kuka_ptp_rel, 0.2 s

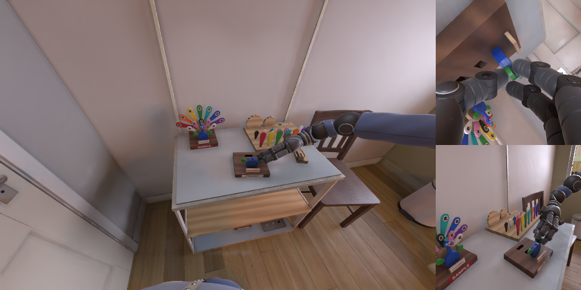R joints 106 58 -122 114 -22 47 14, 630 -124 852, -28 84 -47, -75 11 65, 0, tips 0 -11 176, 15 14 179, -15 8 176. Torso joints 512. Base. Camera 139 6 1336, 74 12 -66, 15 -99 -1

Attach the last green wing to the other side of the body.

PTP_REL {A1 0.82, A2 0.40, A3 0.26, A4 0.05, A5 -0.79, A6 0.58, A7 0.26}
GRIP(12.7)
SET_thumb({thumb_x 0.0, thumb_y -3.3, thumb_z 0.0})
SET_index({index_x 0.0, index_y 0.5, index_z -1.1})
SET_middle({middle_x 0.0, middle_y 4.3, middle_z 0.6})
